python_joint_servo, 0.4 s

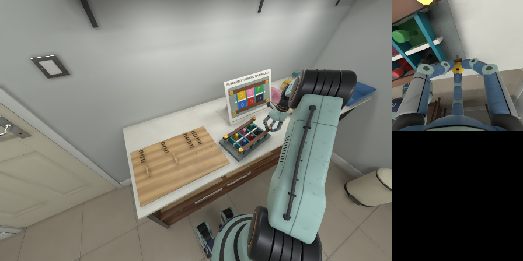R joints 53 42 77 9 55 71, 344 -479 885, 0 -1 -100, -63 -78 1, 18, tips 0 -16 147, 15 8 145, -15 9 146. Torso joints 240. Base. Head -26 49. Camera 46 176 1485, 59 -29 -75, -43 -90 0
arm.servo_j([0.921, 0.736, 1.349, 0.156, 0.953, 1.242])
arm.gripper.move(0.018)
arm.move_thumb(0.000, -0.016, 0.147)
arm.move_index(0.015, 0.008, 0.145)
arm.move_middle(-0.015, 0.009, 0.146)
torso.move(0.240)
base.move(0.000, 0.000, 0.000)
head.move(-0.449, 0.849)

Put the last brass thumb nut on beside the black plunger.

arm.servo_j([0.924, 0.731, 1.360, 0.155, 0.943, 2.201])
arm.gripper.move(0.003)
arm.move_thumb(-0.001, 0.008, 0.133)
arm.move_index(-0.013, -0.004, 0.127)
arm.move_middle(0.013, -0.009, 0.125)
head.move(-0.451, 0.850)
